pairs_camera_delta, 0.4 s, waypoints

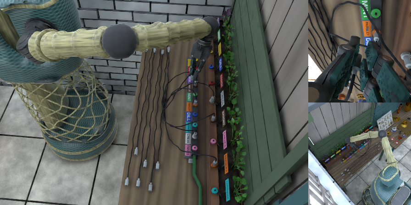R 194 -145 1380, -18 80 57, 88 40 -27, 13. Base. Camera 1246, 0 -57 -82

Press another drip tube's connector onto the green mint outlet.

position x=+14 y=+35 z=+59 rotation rx=-3.2 ry=-12.6 rz=-16.3 grip=-13 | base forward=+0 left=+0 turn_left=+0.0
